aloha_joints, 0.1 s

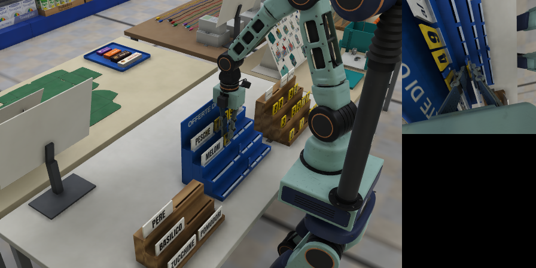R joints 16 18 10 127 -6 35 -91, 399 -44 159, 0 0 -100, -100 1 0, 14. Torso joints 400. Base. Camera -241 1077 1049, 46 -68 -57, -83 -56 1
[0.274, 0.318, 0.176, 2.218, -0.100, 0.615, -1.585, 0.10, 0.400, 0.000, 0.000, 0.000]

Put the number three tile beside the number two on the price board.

[0.299, 0.255, 0.185, 2.206, -0.078, 0.688, -1.621, 0.10, 0.400, 0.000, 0.000, 0.000]
